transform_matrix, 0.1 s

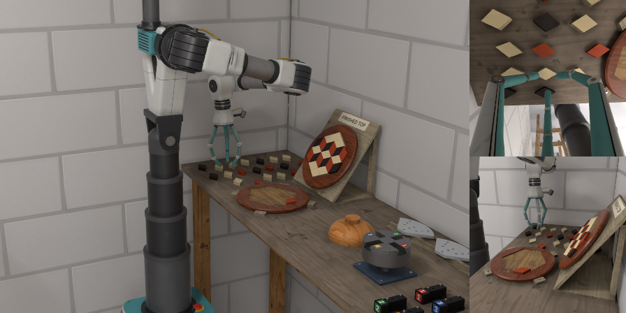R 294 147 858, 5 -7 -100, -48 -88 4, 43, tips 0 -28 199, 24 14 200, -24 14 200. Base. Camera -618 -1912 1596, 40 87 -30, 91 -42 0
matrix: 0.876 -0.480 0.047 0.294 -0.477 -0.876 -0.070 0.147 0.075 0.038 -0.996 0.858; gripper: 0.043; thumb: 0.000 -0.028 0.199; index: 0.024 0.014 0.200; middle: -0.024 0.014 0.200
base: 0.000 0.000 0.000

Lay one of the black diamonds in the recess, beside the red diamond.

matrix: 0.878 -0.479 0.001 0.252 -0.479 -0.878 0.000 0.161 0.001 -0.001 -1.000 0.855
